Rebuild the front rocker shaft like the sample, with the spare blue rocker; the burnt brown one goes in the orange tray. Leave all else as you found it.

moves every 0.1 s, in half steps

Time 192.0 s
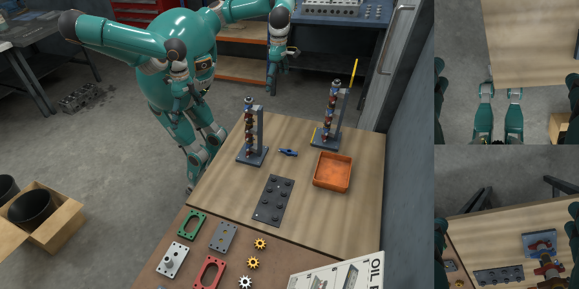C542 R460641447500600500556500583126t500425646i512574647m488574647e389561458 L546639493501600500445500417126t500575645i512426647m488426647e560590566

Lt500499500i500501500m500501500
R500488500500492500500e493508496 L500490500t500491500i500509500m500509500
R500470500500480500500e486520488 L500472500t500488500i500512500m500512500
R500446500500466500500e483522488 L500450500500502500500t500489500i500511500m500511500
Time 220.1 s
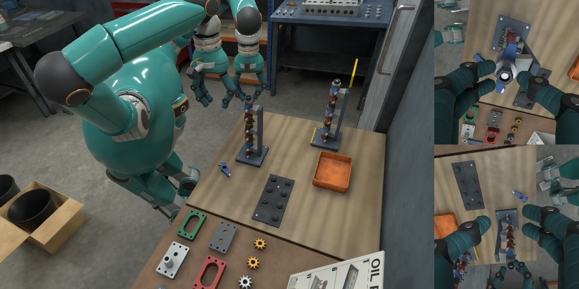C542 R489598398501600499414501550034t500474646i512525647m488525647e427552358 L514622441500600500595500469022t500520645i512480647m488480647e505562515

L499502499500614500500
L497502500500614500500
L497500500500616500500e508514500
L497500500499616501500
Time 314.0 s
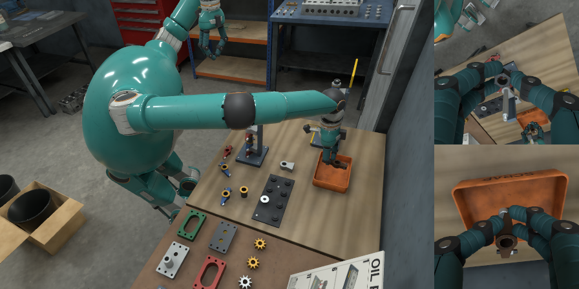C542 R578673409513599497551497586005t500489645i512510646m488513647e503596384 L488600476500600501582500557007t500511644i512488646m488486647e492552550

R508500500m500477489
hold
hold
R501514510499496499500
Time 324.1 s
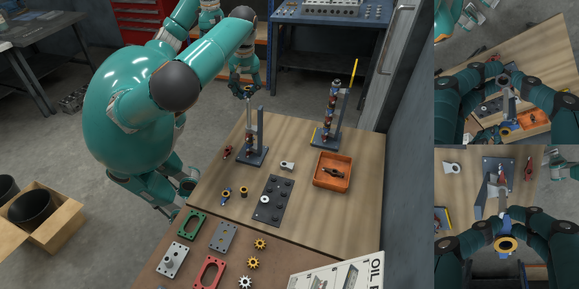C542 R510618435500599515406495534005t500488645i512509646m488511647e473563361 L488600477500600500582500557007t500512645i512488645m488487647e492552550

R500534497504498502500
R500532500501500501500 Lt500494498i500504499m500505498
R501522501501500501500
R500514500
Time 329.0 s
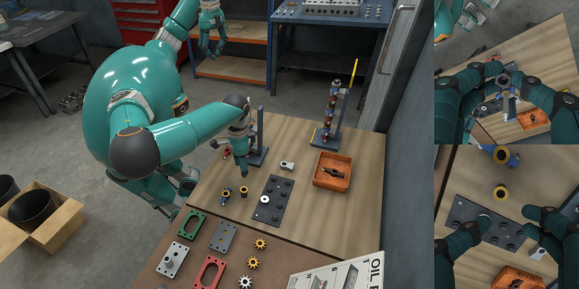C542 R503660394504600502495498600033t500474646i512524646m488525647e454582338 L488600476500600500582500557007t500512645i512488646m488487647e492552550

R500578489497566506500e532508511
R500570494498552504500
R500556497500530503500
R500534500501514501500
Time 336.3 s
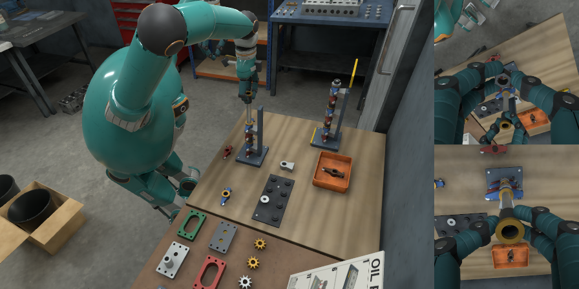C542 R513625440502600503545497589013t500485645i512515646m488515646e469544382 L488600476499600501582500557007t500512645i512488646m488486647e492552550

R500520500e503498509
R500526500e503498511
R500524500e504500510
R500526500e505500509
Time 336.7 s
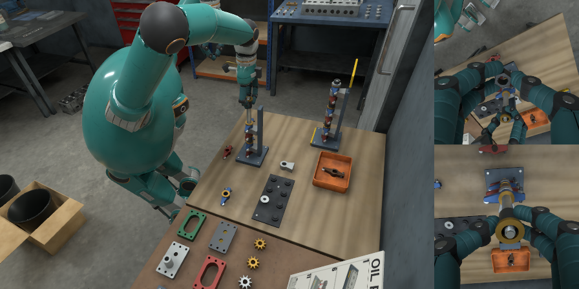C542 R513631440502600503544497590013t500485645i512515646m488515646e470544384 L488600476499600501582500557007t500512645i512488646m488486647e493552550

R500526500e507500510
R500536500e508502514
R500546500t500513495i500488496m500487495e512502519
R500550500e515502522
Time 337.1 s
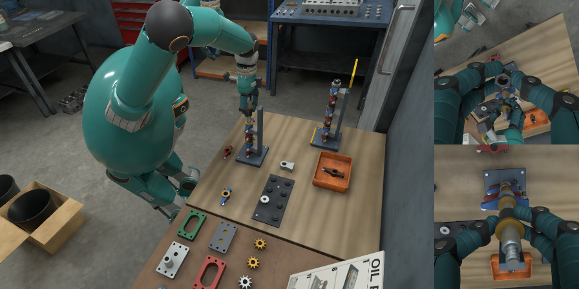C542 R513639440502600503544497590013t500485645i512515646m488515646e472544387 L488599476500600501582500557007t500512645i512488646m488486647e492552550

R500548500e514502523
R500540500e512504519
R501524499e510504513
R500510500
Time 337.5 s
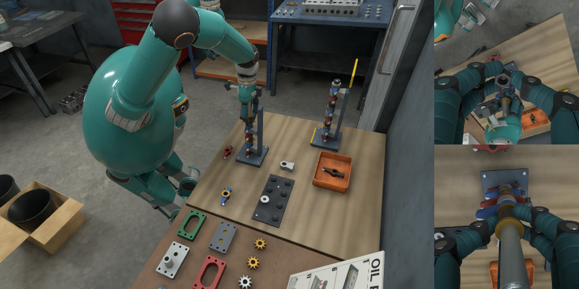C542 R513647440501600503544497590013t500485645i512514646m488514646e474545391 L488599476500600500582500557007t500512645i512488646m488486647e492552550

R500504500
hold
Lm500506498
Rt500511496i500491497m500491497
R500500500t500504499i500497499m500497499
Rt500499500i500501500m500501500
R500500500t500498500i500502500m500502500
Rt500497500i500503500m500503500
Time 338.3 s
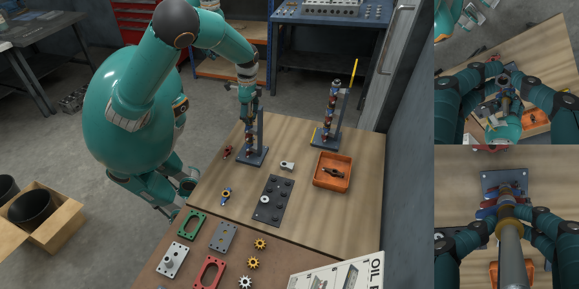C542 R513647440502600503544497590017t500483645i512516646m488516647e474545391 L488600476499600501582500557007t500512645i512488646m488487647e492552550

Rt500496500i500504500m500504500
Rt500493500i500508500m500507500
hold
Rt500496500i500504500
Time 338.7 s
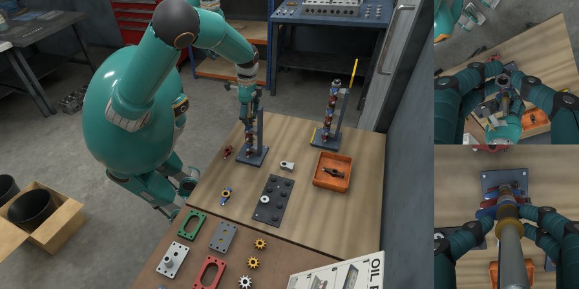C542 R513647440502600503544497590029t500476645i512523646m488522647e474545391 L488600476499600501582500557007t500512645i512488646m488487647e492552550

R500496500m500502500
R500480500
R500458500e486496480
R500434500e481496468
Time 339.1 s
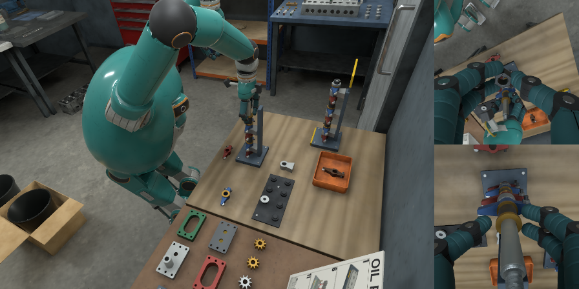C542 R513642440502600503544497590032t500475646i512524646m488524647e473544389 L488599476499600500582500557007t500512645i512488646m488487647e492552550

R500414500e478498465
R500402500e477496470
R493402498499496501500t500504500i500496500m500496500e480498473
R462432500499478501500t500504499i500497499m500497499e481504466
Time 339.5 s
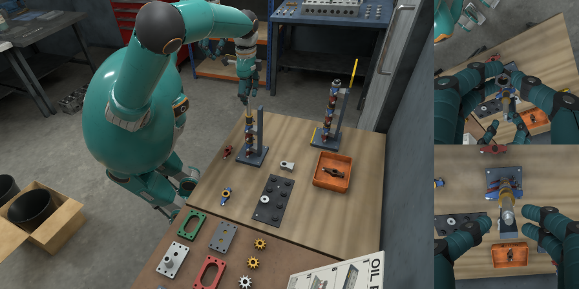C542 R513622440502600503543497590031t500476646i512523646m488524647e467543382 L488599476499600501582500557007t500512645i512488646m488487647e492552550

R431474500499458501500t500503500i500497500m500497500e487516454
R418510498499442501500t500504499i500497499m500497499e504532446
R419534499499434501500t500510497i500493498m500493498e523546448
R434556500499430501500t500502500i500499500m500499500e532548464
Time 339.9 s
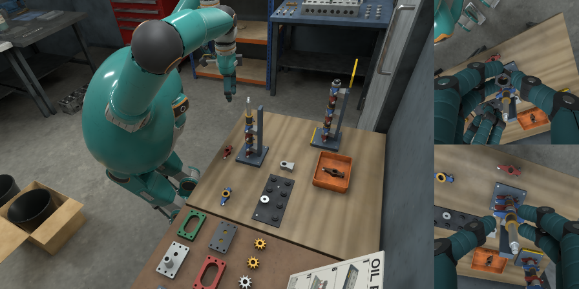C542 R496621440501600502504498600020t500482644i512519645m488519645e468549371 L488599476500600500582500557007t500512645i512488646m488487647e492552550

R450574500499430501500t500497501m500501501
R467590501499432501500i500503502
R483600500500434500500
R494606500500438500500
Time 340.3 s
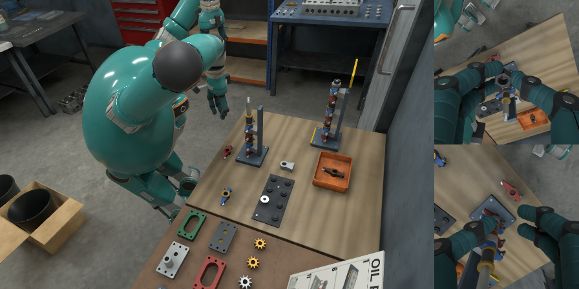C542 R488640440500600501453499589023t500480645i512520647m488519646e477558370 L488599477500600500582500557007t500512645i512488646m488487647e492552550

R500606500500440500500
R500606500499442499500e553548524
R500606500499442499500e552550528
R500600500499444499500e549556525
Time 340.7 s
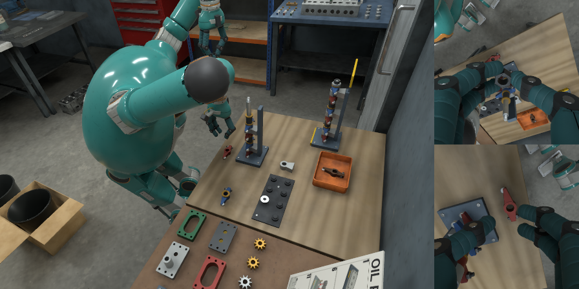C542 R488664440500600500419500559024t500479645i512520647m488519646e489570375 L488599476500600501582500557007t500512645i512488646m488487647e492552550

R500592500500450500500e543560522
R500572500501466499500e531548518
R501552499501482499500
R499528499
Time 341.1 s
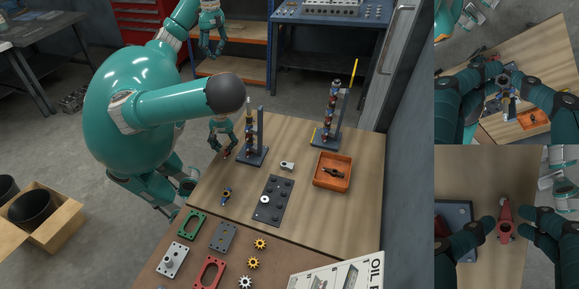C542 R488681440500600500406500534024t500479645i512520647m488520646e496581378 L488600476499600501582500557007t500512645i512488646m488487647e492552550

R500506500
hold
hold
R501516501
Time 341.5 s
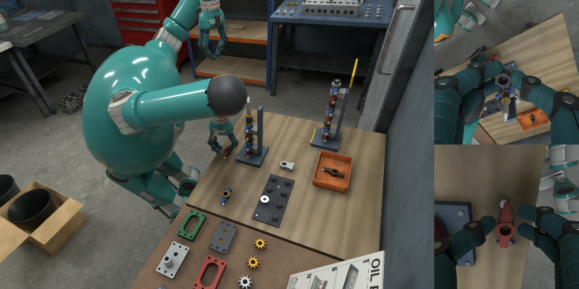C542 R488682440500600500406500534024t500479645i512520647m488519646e497581379 L488599476500600501582500557007t500512645i512488646m488487647e492552550

R501532501t500503500i500495499m500496500
R500534500t500504500i500494499
R500528500t500504500i500495500m500495500
R500516500t500504500i500496500m500495500
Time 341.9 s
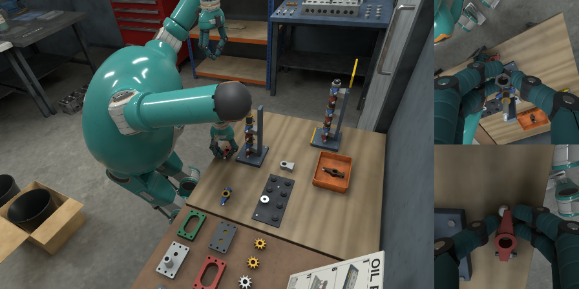C542 R488689440500600500406499534015t500483645i512515646m488515646e499587380 L488600476499600501582500557007t500512645i512488646m488487647e492552550

Rt500504500i500496500m500495500
Rt500504500i500495500m500495500
Rt500499500i500495500m500501500
Ri500498500m500501500
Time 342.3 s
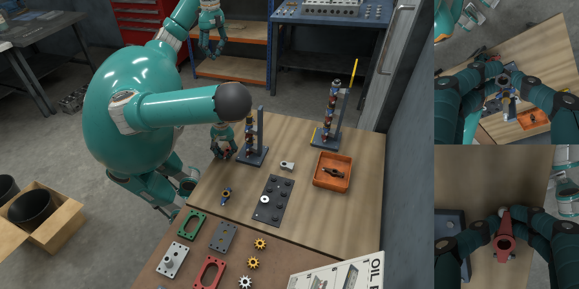C542 R488689440500600500406500534011t500484646i512511647m488514647e499587380 L488600476500600501582500557007t500512645i512488646m488487647e492552550

Rt500510496i500494497m500491497
Rt500521490i500487493m500483493
Rt500527486i500481490m500478490
R500496500
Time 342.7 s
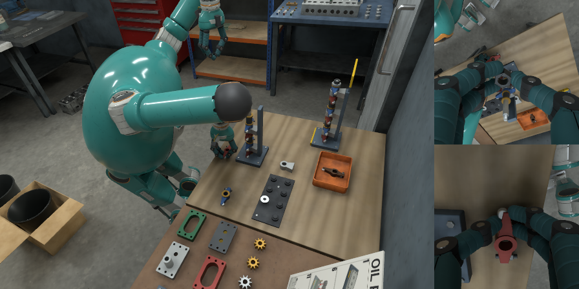C542 R488689440500600500406500534006t500488644i512509645m488512646e499587380 L488600476499600501582500557007t500512645i512488646m488487647e492552550

R500480500t500524487m500479490e494482500
R500462500e486468497
R500444500e478456491
R500430500e472452485
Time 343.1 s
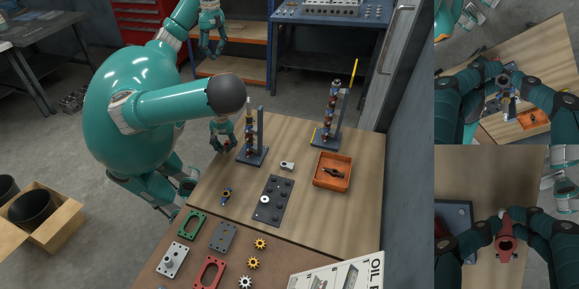C542 R488679440500600500406500534006t500488644i512509645m488512646e496580379 L488600476499600501582500557007t500512645i512488646m488487647e492552550

R499414501e464444479
R501398501e455438476
R497398500e453446473
R500392500e450448473
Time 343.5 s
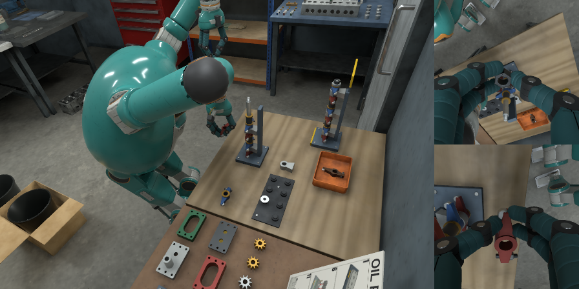C542 R488657440500600500406500534006t500488644i512509645m488512646e487568373 L488600476499600501582500557007t500512645i512488646m488487647e492552550

R500394500e452456479
R500394500e455462482
R503394500m500478489e458466485
R511396497e466476488
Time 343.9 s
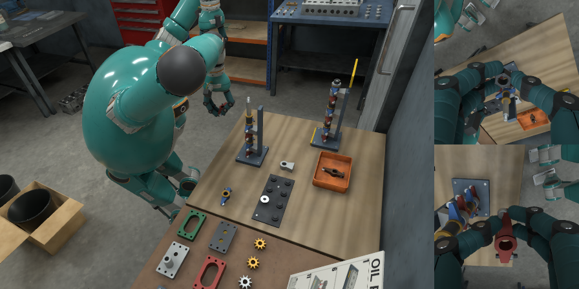C542 R489633440500600500406500534006t500488644i512509645m488512646e477559369 L488600476499600501582500557007t500512645i512488646m488487647e492552550

R531404492e486498485
R551416487e500506492
R571442482e507508499
R580468480e513508505
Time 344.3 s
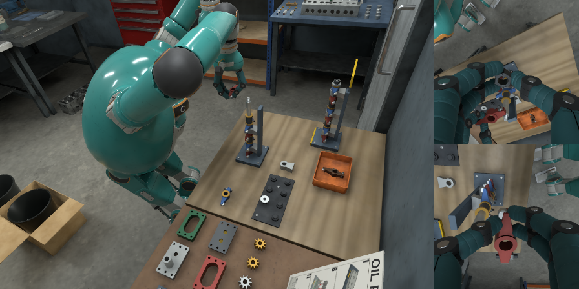C542 R501617437500600500406500535006t500488644i512509645m488512646e475559367 L488600476499600501582500557007t500512645i512488646m488487647e492552550

R568488482
R550496489
R526502495
R509500497
